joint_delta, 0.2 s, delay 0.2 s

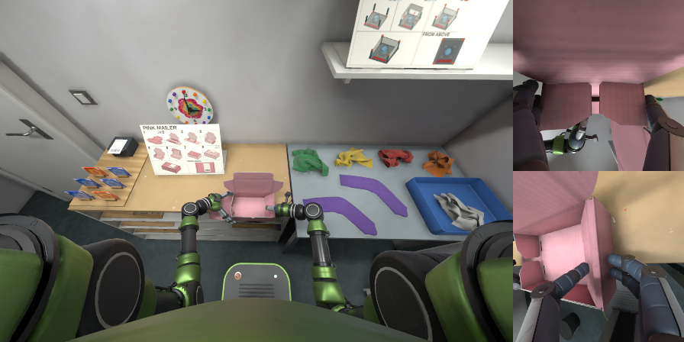R joints 2 -17 104 68 -75 73, 423 -78 848, 34 39 -85, -1 -91 -42, 26, tips 0 -21 145, 12 21 147, -12 23 147. L joints 16 -11 88 71 -55 151, 448 121 824, 7 -81 -58, 100 2 10, 126, tips 0 74 145, 12 -88 139, -12 -86 141. Torso joints 693. Base. Camera 102 1 1686, 55 1 -83, 1 -100 0

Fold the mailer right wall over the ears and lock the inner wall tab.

R360504547262579641496t500503500i500500500m500496500 L498499500501503500500t500497501i500500500m500505503 B500500500
